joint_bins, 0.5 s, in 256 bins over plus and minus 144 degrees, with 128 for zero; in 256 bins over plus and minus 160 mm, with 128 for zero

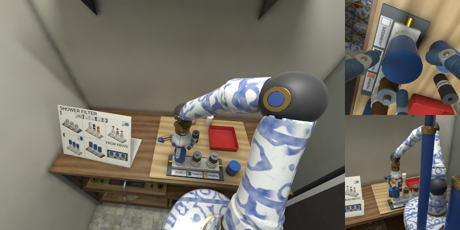R joints 19 27 50 124 -31 42 62, 395 148 174, 0 1 -100, 98 -18 0, 68, tips 0 -41 147, 37 21 146, -36 21 147. Torso joints 556. Base. Head 5 47. Camera 19 157 821, 68 5 -73, 8 -100 0

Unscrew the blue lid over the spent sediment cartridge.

117 125 114 128 136 124 174 111 128 131 128 126 127 128 131 127 128 128 128 128 128 128 128
